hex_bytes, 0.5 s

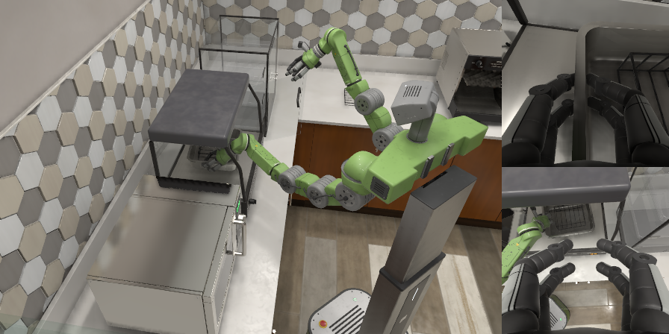R 188 854 1666, -68 73 13, 19 1 98, 30, tips 19 -23 147, 18 23 147, -18 23 147, -18 -23 146. L -218 1252 1483, -78 62 9, 7 -5 100, 0, tips 18 6 143, 18 -8 147, -18 -4 143, -18 8 144. Camera 2323, 0 65 76, 100 0 0

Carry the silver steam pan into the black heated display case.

8027FD80D7FB7F27FEC268008008008008008008008008008008008007FD8038057F47FB802FFF7FC8488568007B08448007A8864800862858
